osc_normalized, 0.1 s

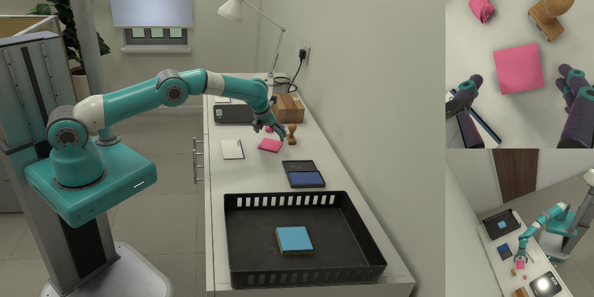R 326 588 862, -2 50 -86, 99 15 6, 89, tips 0 -52 122, 10 51 123, -10 51 123. Camera 892 -314 1460, -56 63 -54, 75 67 1

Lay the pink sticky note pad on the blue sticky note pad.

[-0.003, 0.015, -0.051, 0.000, 0.000, 0.000, -0.68, 0.000, 0.000, 0.000, 0.000, 0.000, 0.000, 0.000, 0.000, 0.000]
